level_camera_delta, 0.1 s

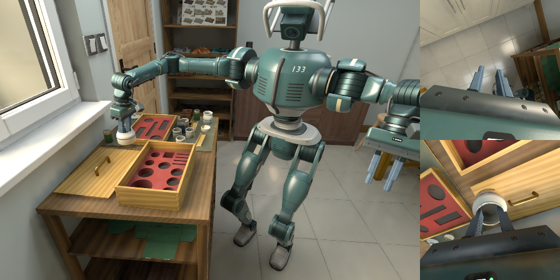R -347 438 858, -13 99 4, -28 0 -96, 33. L 401 346 427, -21 94 -27, -78 1 62, 26. Base. Camera 578, 1 49 87, 100 -1 0

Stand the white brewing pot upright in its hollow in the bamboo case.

R523496453500507500504 L500500500 B500500500
